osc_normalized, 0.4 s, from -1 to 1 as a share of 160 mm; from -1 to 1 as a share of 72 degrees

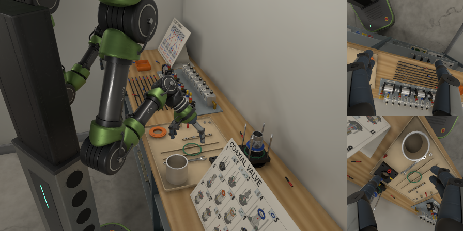R 307 -268 1069, 15 -3 -99, -23 97 -7, 106, tips 0 -62 145, 12 61 147, -12 61 147. L 413 320 1137, 0 0 -100, 42 91 0, 126, tips 0 75 145, 12 -74 147, -12 -74 147. Base. Camera -461 -785 1780, 66 51 -55, 61 -79 1

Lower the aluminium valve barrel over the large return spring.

[-0.156, 0.103, -0.358, -0.008, 0.063, 0.283, -0.67, 0.000, 0.000, 0.000, 0.000, 0.000, 0.000, 0.000, 0.000, 0.000, 0.000, 0.000, 0.000, 0.000, 0.000, 0.000, -1.00, 0.000, 0.000, 0.000, 0.000, 0.000, 0.000, 0.000, 0.000, 0.000, 0.000, 0.000, 0.000]
